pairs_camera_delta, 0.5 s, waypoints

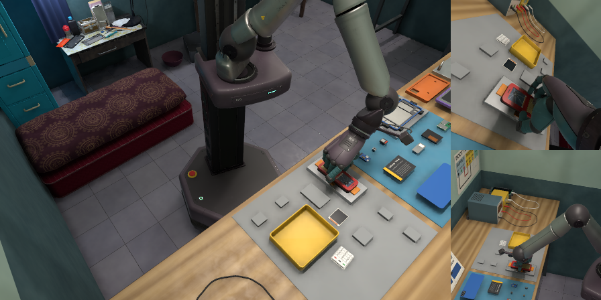R 320 74 889, 1 66 75, -78 48 -41, 26, tips 16 18 107, 16 75 108, 6 44 67, -10 42 59, -22 40 54. Base. Camera 1550, -2 -65 -76

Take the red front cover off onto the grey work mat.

position x=-1 y=-7 z=-10 grip=-15 thumb thumb_x=+1 thumb_y=+16 thumb_z=-5 index index_x=+2 index_y=-15 index_z=-6 middle middle_x=+0 middle_y=+1 middle_z=-4 ring ring_x=-1 ring_y=+1 ring_z=-3 little little_x=+0 little_y=+1 little_z=-2 | base forward=+0 left=+0 turn_left=+0.0
